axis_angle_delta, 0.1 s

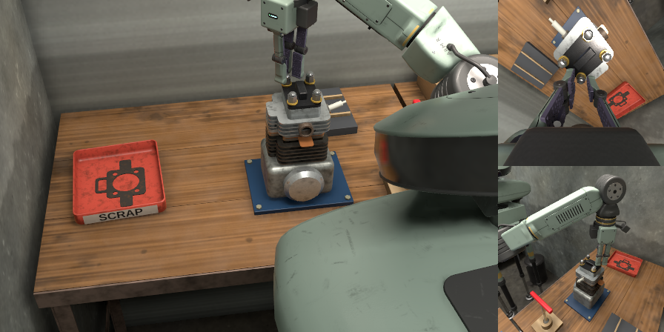R 749 -8 249, 0 0 -100, -61 79 0, 21. Base. Camera -133 288 846, 73 -19 -66, -26 -97 -2

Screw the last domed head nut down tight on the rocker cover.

position: 0.1 0.1 0.0; rotation: 0.00 0.00 1.00 28.4; gripper: 2.1
base: 0.0 0.0 0.0
